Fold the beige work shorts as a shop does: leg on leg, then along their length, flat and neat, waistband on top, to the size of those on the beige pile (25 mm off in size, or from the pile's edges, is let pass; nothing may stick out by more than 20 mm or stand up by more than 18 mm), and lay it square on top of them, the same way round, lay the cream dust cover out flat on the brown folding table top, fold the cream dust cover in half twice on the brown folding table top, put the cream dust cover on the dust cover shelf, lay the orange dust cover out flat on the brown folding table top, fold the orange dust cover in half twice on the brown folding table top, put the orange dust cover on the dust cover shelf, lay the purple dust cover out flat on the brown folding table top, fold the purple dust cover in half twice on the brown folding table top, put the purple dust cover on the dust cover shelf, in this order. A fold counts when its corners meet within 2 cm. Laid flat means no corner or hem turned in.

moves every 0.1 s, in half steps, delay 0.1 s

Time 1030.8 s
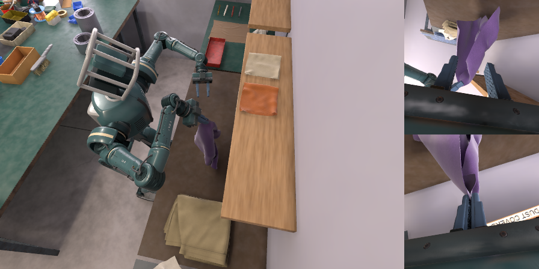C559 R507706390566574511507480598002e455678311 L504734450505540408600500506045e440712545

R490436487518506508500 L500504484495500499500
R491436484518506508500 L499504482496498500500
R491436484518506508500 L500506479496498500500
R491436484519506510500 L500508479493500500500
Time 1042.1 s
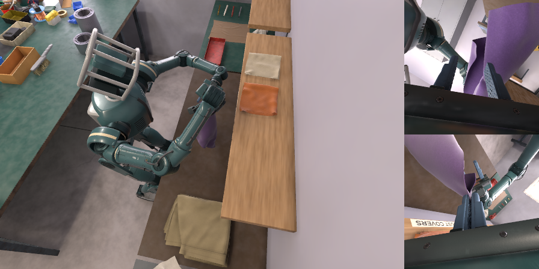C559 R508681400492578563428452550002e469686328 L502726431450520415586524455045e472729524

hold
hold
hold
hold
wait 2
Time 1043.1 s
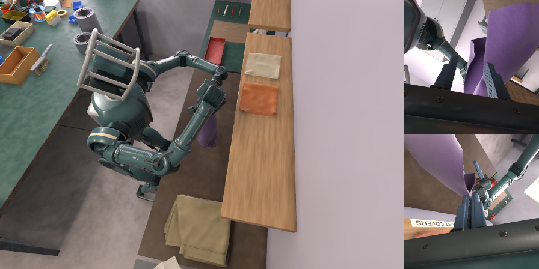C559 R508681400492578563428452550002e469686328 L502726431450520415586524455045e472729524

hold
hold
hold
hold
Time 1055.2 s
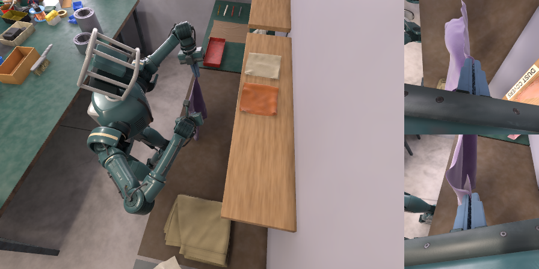C559 R493707402515559579597475501002e448697297 L497688444527595482595471487002e473677516

R501534541512520521500 L500476507517496490500e483458487
R502532543511520519500 L499476505516496491500e487464485
R503532542508518518500 L499478505514496492500e488470486
R503528537507514517500 L499482505512496493500e486472487
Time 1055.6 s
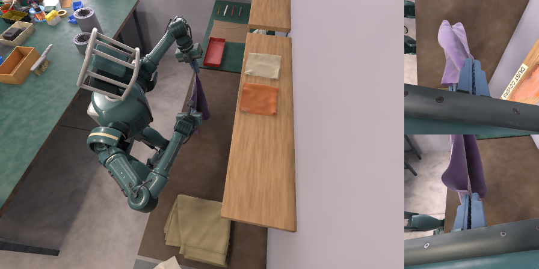C559 R493715411518555581598490485002e452696300 L496683446534594495593466486002e470669513

R504520530507512512500 L498486504510498494500e486476492
R501514522505510509500 L498490501507500496500e487482494
R501508513503506505500 L501494502505500497500e491488496
R500504504
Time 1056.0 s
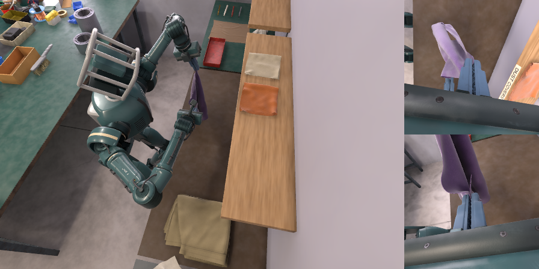C559 R493719417520553582597500476002e454695302 L496680446537593502592463485002e467664511

L500500500
hold
R500500500
hold
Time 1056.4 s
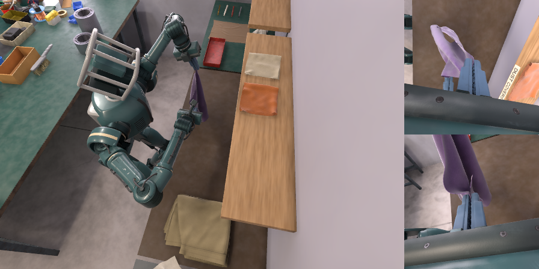C559 R493719417520553582597500476002e454695302 L496680446538593503592463484002e467664511

hold
hold
hold
hold
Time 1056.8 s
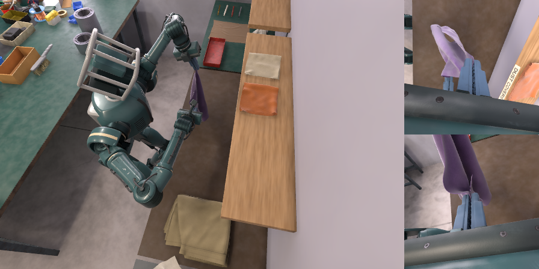C559 R493719417520553582597500476002e454695302 L496680446538593503592463484002e467664511

hold
hold
R501504502500500500540
R502508503
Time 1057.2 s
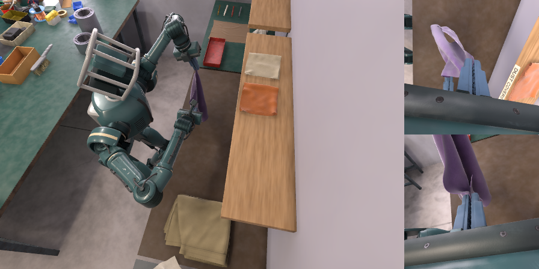C559 R493720418520553582597500476004e455695303 L496680446538593503592463484002e467664511

R503510505
R501512506
R500510504
R499508503
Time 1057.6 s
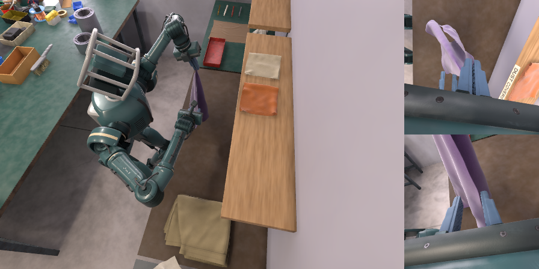C559 R494722419520553582597500476040e456696303 L496680446538593503592463484002e467664511

hold
hold
hold
hold
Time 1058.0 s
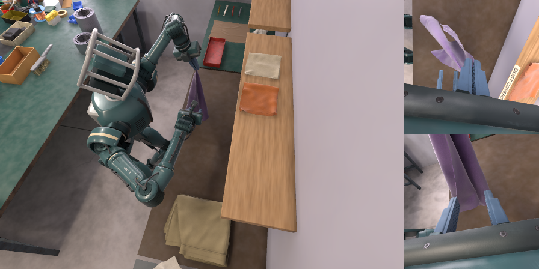C559 R494722419520553582597500476042e456696303 L496680446538593503592463484002e467664511

R498500492503502501500
R495502480504502500500
R493506467508504498500e469512470
R489510460510506497500
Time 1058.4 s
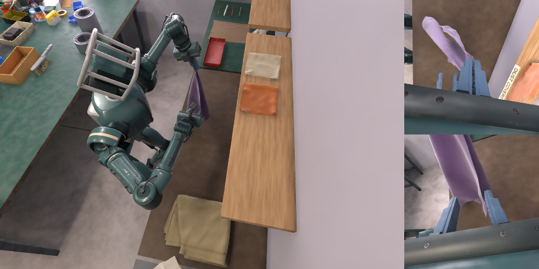C559 R493723415522550584597501474042e452698299 L496680446538593503592463484002e467664511

R488514459510506497500
R489518460510506497500
R490522462510506497500
R489528465512506497500
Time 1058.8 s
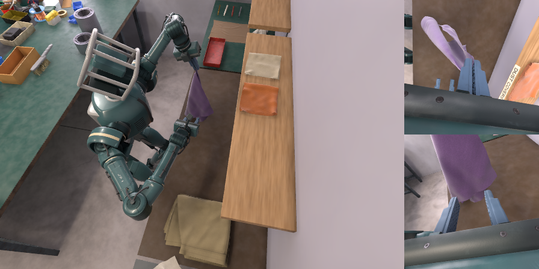C559 R490727406527543586595500470042e442704291 L496680446538593503592463484002e467664511

R492532470512506497500
R492536474511506496500
R492534479510504497500
R494530485508504498500
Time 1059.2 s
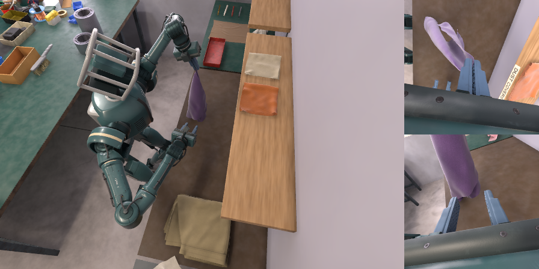C559 R489734400532535588594501466042e434712286 L496680446538593503592463484002e467664511

R496522489505504497500
R498516492503502498500
R498508497
R500504500
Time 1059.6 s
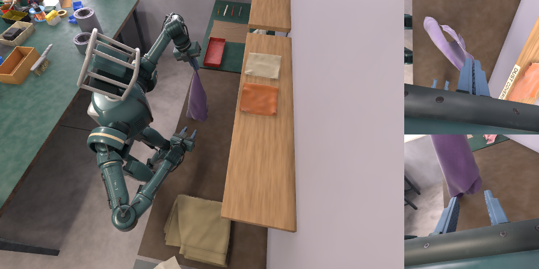C559 R488738398534532589593501464042e431715285 L496680446538593503592463484002e467664511

R500502500500500500500
R500500500
hold
hold
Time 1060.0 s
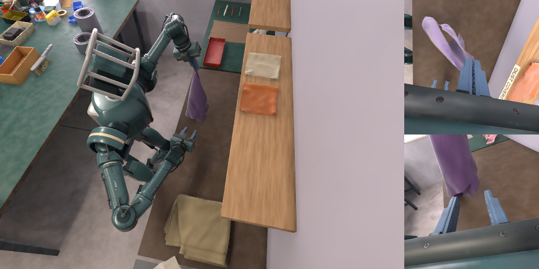C559 R488738398534531589593501464042e431715285 L496680446538593503592463484002e467664511

hold
R498498501
hold
R500500500
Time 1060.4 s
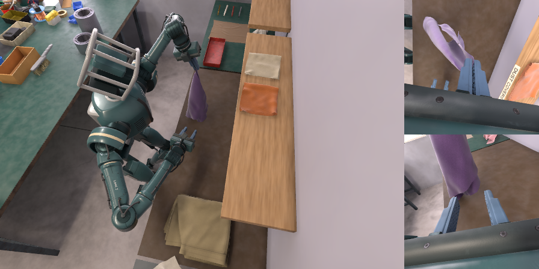C559 R488738398534532589593501464042e431715285 L496680446538593503592463484002e467664511

hold
hold
hold
R501500502 L501498502496494500500
R500502504 L501496502492490502500e488492507
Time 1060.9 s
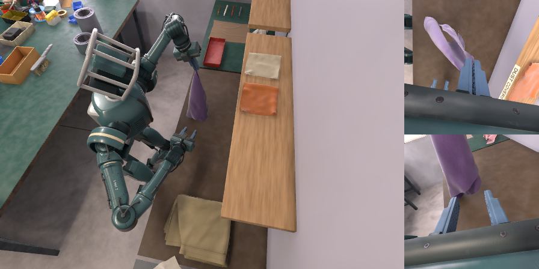C559 R488738398534532589593501464042e431715285 L496680446538593502592463486002e467664511

R502502508 L504492502488486503500e480486509
R502502508 L504490502486482504500e475486510
R503502510 L505492501486478504500e477488509
R503502510 L505492501485478502500e485494506
